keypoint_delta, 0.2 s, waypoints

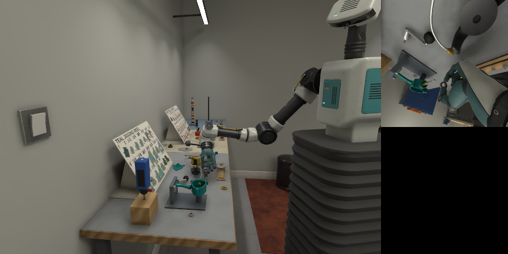R 64 419 972, -3 1 -100, 6 100 0, 6, tips 17 31 107, 18 60 108, 6 45 63, -10 43 56, -22 42 50. Base. Camera 1300, 0 21 98, 100 2 0

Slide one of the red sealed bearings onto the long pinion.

R496511490469506503473494502t500505497i501494497m500500500r500499501l500500501 B500500500
